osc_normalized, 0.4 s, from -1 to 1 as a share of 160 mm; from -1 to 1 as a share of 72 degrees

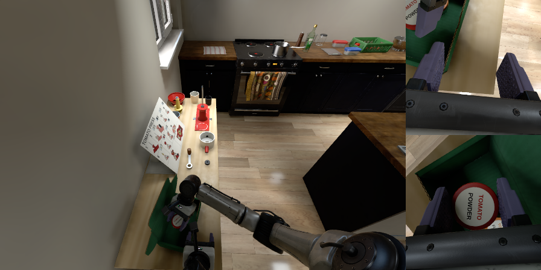R 443 -133 122, -14 63 -77, 98 21 0, 56. L 320 -149 179, 47 -53 -71, -75 -66 0, 68. Base. Camera 216 -57 865, 49 -50 -72, -71 -70 0

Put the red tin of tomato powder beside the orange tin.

[-0.026, 0.082, -0.045, -0.002, -0.001, 0.051, -0.02, 0.000, 0.000, 0.000, 0.000, 0.000, 0.000, -0.44, 0.000, 0.000, 0.000]
